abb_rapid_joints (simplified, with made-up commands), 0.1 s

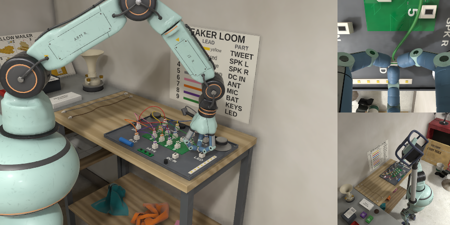R joints 39 48 91 16 44 -21, 419 -306 30, 0 17 -99, 87 -49 -9, 9, tips 0 -13 133, 12 7 132, -9 5 131. Torso joints 306. Base. Camera -412 -900 603, 69 61 -39, 67 -74 2
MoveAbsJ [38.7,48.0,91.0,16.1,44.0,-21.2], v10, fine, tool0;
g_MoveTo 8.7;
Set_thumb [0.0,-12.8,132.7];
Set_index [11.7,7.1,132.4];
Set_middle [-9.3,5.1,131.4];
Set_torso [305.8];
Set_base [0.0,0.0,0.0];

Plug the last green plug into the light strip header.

MoveAbsJ [38.7,49.0,90.8,16.4,43.2,-21.6], v80, fine, tool0;
g_MoveTo 0.0;
Set_thumb [0.0,-8.7,129.6];
Set_index [7.7,2.1,128.4];
Set_middle [-10.3,6.1,131.4];
Set_base [0.0,0.1,0.0];
